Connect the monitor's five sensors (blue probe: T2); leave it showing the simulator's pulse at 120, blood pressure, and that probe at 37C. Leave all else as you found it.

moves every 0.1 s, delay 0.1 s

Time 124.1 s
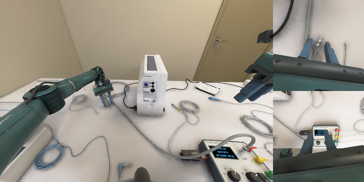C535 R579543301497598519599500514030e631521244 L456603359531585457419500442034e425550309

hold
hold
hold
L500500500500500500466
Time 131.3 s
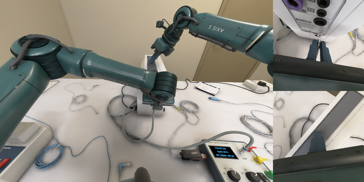C535 R520537372458581541569499572000e589515294 L520576334504582557600500492010e446515307

hold
R500515499 L501500507
R500517499 L501500510
L501500512
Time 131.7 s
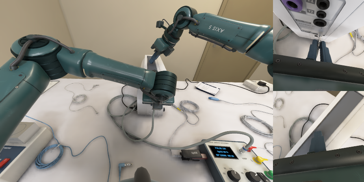C535 R520537373458580542569498572000e589515294 L520577335504583556600501492010e446516308

L501501513e500498499
L501501516
L501501518
L501501518
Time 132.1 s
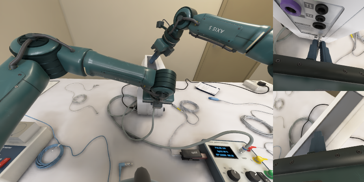C535 R520537373458580542569498572000e589515295 L520576336504584555600501491010e446515308

hold
hold
hold
L501501509
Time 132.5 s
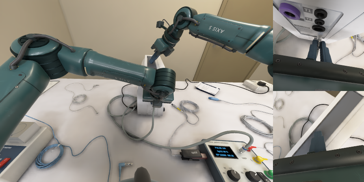C535 R520537373458580542569498572000e589515295 L520576337504584555600501492010e446515308

L500500505
L500500502
L500500500
hold
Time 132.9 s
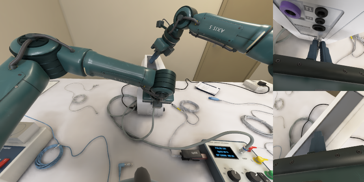C535 R520537372458580542569499572000e589515294 L520576336504582557600500492010e446515307

L500500499
hold
hold
hold
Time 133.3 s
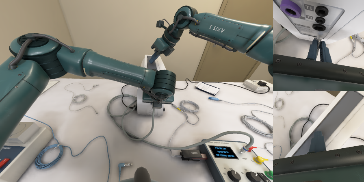C535 R520537372458580542569499572000e589515294 L520576336504582557600500492010e446515307

L500501501
hold
hold
hold
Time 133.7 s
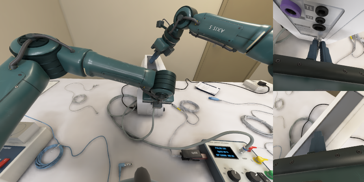C535 R520537372458580542569499572000e589515294 L520576336505582557600500492010e446515307

L500501500500500500515
hold
hold
hold
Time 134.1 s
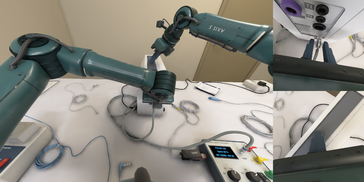C535 R520537372458580542569499572000e589515294 L520576336505582557600500492025e446515307

R501512499 L500495500
R502499500 L500483497
R510487501498501499500 L495471493
R529476504502503503500 L483464489501499500500
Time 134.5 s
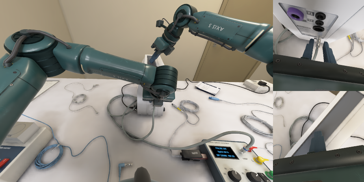C535 R522534372459582540569500572000e588513293 L519569334505582557600500492025e444511305

R545478506506504506540 L468466490502498500505
R555494508507505507540 L452480497502498500500
R557510511508506507540 L440491503503497500500e443496487
R553521515509506506540 L436496507504496500500e440500483
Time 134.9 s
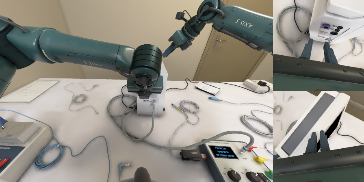C535 R544531376455573551575499567019e603518286 L500559332503580560600500495030e425507301

R545530518509505504540 L437498510504496500500e442507480
R534541523509505502540 L437502517504497501500e443514478
R520549526509504501540 L440506525504497501500e449518477
R510553528508503499534 L446510533505496501500e458521480
